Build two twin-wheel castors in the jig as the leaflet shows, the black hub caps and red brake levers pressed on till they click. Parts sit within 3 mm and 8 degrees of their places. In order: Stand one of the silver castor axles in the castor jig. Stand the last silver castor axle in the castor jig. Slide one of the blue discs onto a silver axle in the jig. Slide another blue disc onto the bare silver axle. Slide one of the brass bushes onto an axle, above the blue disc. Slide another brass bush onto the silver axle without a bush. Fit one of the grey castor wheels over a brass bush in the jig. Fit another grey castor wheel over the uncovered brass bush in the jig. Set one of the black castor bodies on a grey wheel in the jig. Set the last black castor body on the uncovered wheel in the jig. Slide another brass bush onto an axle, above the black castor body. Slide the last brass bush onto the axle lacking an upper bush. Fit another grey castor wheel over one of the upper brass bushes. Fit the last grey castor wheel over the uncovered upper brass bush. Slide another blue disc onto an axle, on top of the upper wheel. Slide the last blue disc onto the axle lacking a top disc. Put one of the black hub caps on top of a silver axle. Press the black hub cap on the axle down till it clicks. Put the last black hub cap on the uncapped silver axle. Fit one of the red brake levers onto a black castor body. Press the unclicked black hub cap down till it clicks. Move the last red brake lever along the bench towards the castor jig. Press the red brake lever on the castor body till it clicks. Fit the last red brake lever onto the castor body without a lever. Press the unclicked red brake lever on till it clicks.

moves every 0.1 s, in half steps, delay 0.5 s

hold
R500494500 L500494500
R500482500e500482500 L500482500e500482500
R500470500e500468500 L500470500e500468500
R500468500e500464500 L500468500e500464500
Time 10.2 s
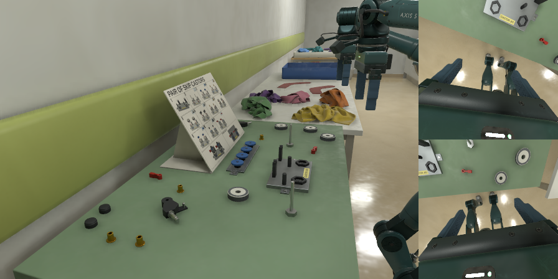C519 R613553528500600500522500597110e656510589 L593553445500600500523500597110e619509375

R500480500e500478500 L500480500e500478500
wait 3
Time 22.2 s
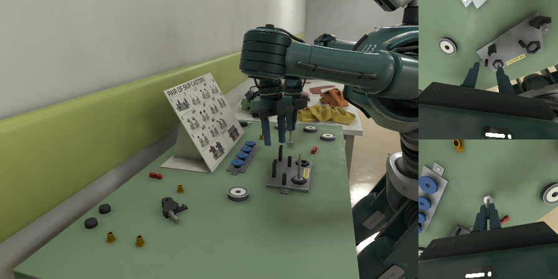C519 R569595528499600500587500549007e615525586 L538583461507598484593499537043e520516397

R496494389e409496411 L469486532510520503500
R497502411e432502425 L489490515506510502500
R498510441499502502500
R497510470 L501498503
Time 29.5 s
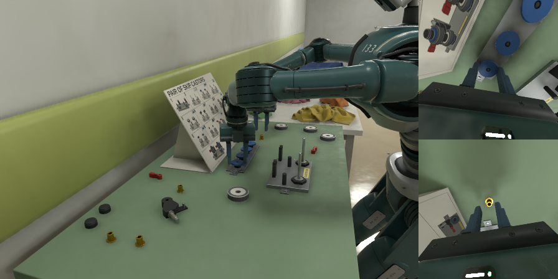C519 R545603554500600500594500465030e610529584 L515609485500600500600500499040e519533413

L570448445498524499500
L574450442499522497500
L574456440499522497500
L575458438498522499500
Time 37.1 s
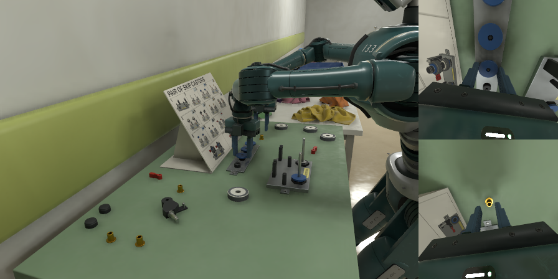C519 R545603554500600500594500465030e610529584 L521609500500600501586500450040e522535426

L524458491e495470490
L546452481e495464484
L567444474e495460477
L584442468e497458478
L592444463
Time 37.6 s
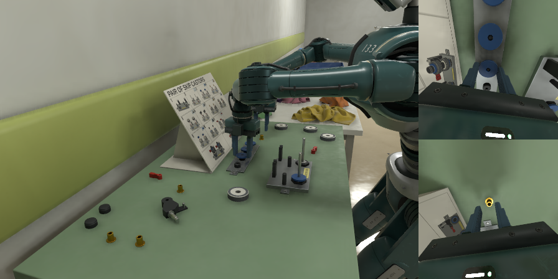C519 R545603554500600500594500465030e610529584 L521609500500600500586500450040e521535426

L597446462
L598452463499500497500
L598458463
L596470464
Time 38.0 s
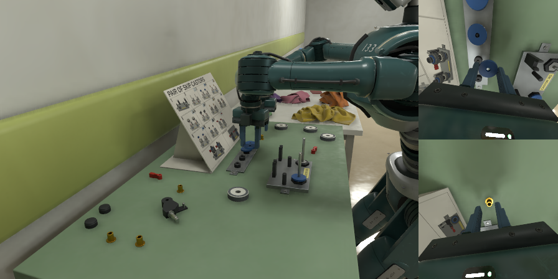C519 R545603554500600500594500465030e610529584 L529598496500600501586501450040e521528423

L588482468e506480515
L562500478e505488516
L533514488
L514516496
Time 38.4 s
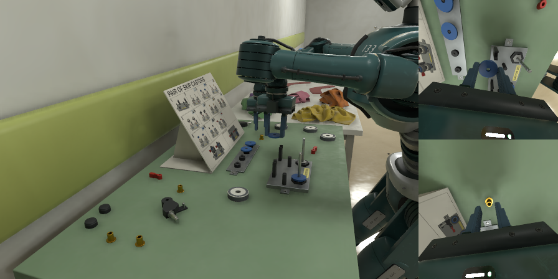C519 R545603554500600500594500465030e610529584 L549587489500600501586501450040e520520419

L503506499
hold
hold
hold
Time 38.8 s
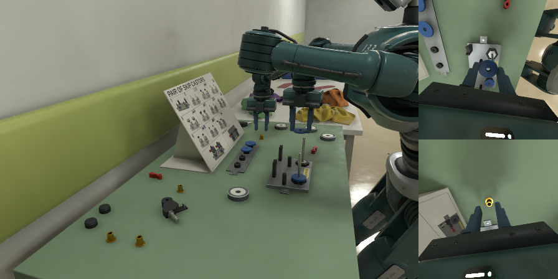C519 R545603554500600500594500465030e610529584 L566583482500600500586500450040e522516422

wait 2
R503508499 L500508500
R503518499 L501514498
R503530499 L501518498
R501536498 L500520500
R501534498 L502534501
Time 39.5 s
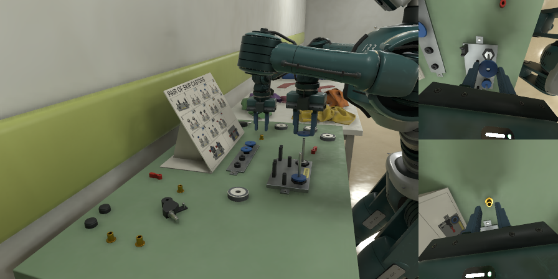C519 R545603554500600500594500465030e610529584 L568585481501600500586500450040e522517423

R500526500 L502552501
R500512500 L500572500502500501500
R500504500500500500470 L500582500
L500570500
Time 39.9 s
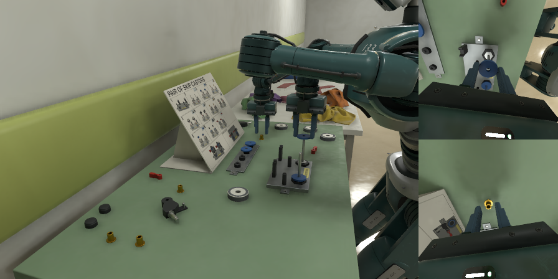C519 R545607553500600500594500465030e610530584 L567588481500600500586500450040e521519423

L500546500
L500522500
hold
hold
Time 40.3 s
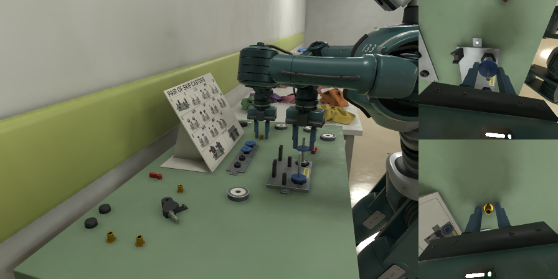C519 R545612553500600500594500465028e609532584 L568600481500600501586500450040e521525424

hold
hold
L500502500500500500510
hold
